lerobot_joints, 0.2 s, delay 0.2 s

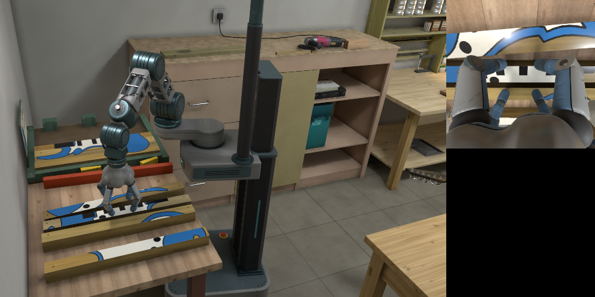R joints 3 -67 31 98 0 51 -84, 404 359 895, 0 0 -100, -85 52 0, 80, tips 0 -49 157, 49 0 157, 0 49 158, -49 0 157. Torso joints 590. Base. Camera 286 1529 1770, -17 -86 -49, -99 16 6
{"j1.pos": 3.2, "j2.pos": -67.4, "j3.pos": 30.5, "j4.pos": 98.5, "j5.pos": -0.1, "j6.pos": 51.0, "j7.pos": -84.3, "grip.pos": 50, "thumb_x.pos": 0.0, "thumb_y.pos": -49.2, "thumb_z.pos": 157.3, "index_x.pos": 48.7, "index_y.pos": 0.0, "index_z.pos": 157.0, "middle_x.pos": 0.0, "middle_y.pos": 49.3, "middle_z.pos": 157.5, "ring_x.pos": -49.2, "ring_y.pos": 0.0, "ring_z.pos": 157.0, "t1.pos": 589.7, "forward.pos": 0.0, "left.pos": 0.0, "turn_left.pos": 0.0}

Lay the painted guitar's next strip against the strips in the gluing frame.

{"j1.pos": 3.5, "j2.pos": -67.6, "j3.pos": 31.5, "j4.pos": 99.1, "j5.pos": -0.1, "j6.pos": 49.3, "j7.pos": -84.3, "grip.pos": 43, "thumb_x.pos": 0.0, "thumb_y.pos": -43.2, "thumb_z.pos": 156.3, "index_x.pos": 40.2, "index_y.pos": 0.0, "index_z.pos": 155.5, "middle_x.pos": 0.0, "middle_y.pos": 39.8, "middle_z.pos": 155.6, "ring_x.pos": -40.2, "ring_y.pos": 0.0, "ring_z.pos": 155.5, "t1.pos": 589.6, "forward.pos": 0.0, "left.pos": 0.0, "turn_left.pos": 0.0}
